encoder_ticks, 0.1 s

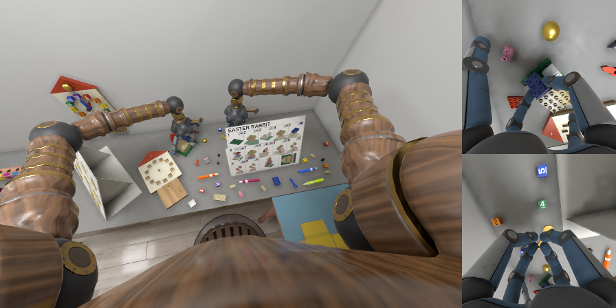R joints 36 81 -108 93 79 -73 -64, 697 -148 104, 0 -1 -100, -56 83 -1, 13, tips 0 -16 179, 16 0 179, 0 16 178, -16 0 178. L joints 35 74 -108 87 71 -72 109, 714 163 47, 3 4 -100, -63 -78 -5, 28, tips 0 24 179, 124 0 173, 0 -23 179, -125 0 173. Torso joints 389. Base. Camera 104 -12 856, 48 -9 -87, -18 -98 0
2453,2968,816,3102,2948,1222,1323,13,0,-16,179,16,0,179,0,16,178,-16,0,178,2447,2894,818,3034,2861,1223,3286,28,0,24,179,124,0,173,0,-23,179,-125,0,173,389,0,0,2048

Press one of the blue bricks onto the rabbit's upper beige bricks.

2453,2968,816,3102,2948,1222,1323,13,0,-16,179,15,0,179,0,16,178,-16,0,178,2447,2894,818,3034,2861,1223,3286,13,0,18,176,117,0,176,0,-14,174,-122,0,174,389,0,0,2048
